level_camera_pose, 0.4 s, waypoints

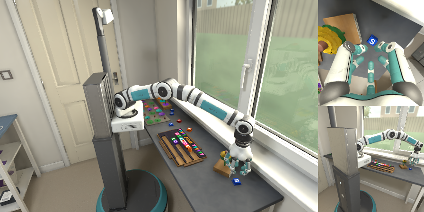R 351 675 672, -1 100 0, -23 0 -97, 39, tips 0 -27 146, 26 -9 146, 16 22 146, -17 22 146, -27 -8 146. Base. Camera 776, -2 42 91, 100 6 0
R588669418499600500477500403039t500500500i500500500m500500500r500500500l500500500 B500500500

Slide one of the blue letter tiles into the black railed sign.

R589689419500600500477500403039i501500500r501500500
